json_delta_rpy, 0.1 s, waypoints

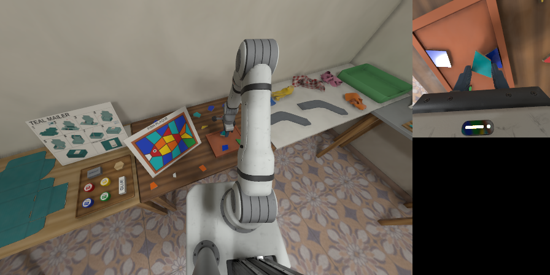R 534 -30 68, 0 0 -100, 100 5 0, 39. Base. Camera -5 145 820, 56 -4 -83, -8 -100 0

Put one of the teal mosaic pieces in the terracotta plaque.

{"arm": {"position": {"x": -44.5, "y": -20.6, "z": -0.2}, "rotation": {"roll": 0.0, "pitch": 0.0, "yaw": 19.5}, "grip": 0.33}, "base": {"forward": -0.3, "left": 0.1, "turn_left": -0.1}}
